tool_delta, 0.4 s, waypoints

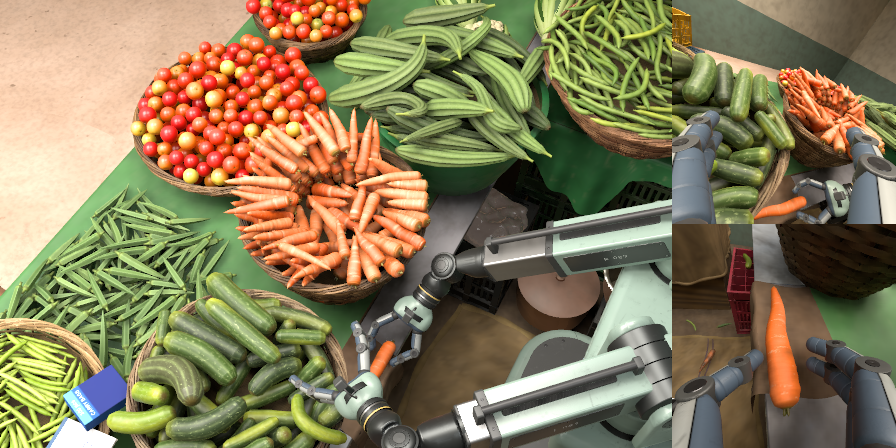R 50 1687 792, -59 58 -56, -78 -23 59, 44, tips 0 -30 145, 12 31 146, -12 31 146. L -64 1367 636, -51 27 81, 74 -34 58, 126, tips 0 75 145, 12 -74 147, -12 -74 147. Camera 1728, -3 83 56, 100 4 0

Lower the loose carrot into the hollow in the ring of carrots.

R478497506502501498506t500496501i500502501m500502501 L500500500500500500500
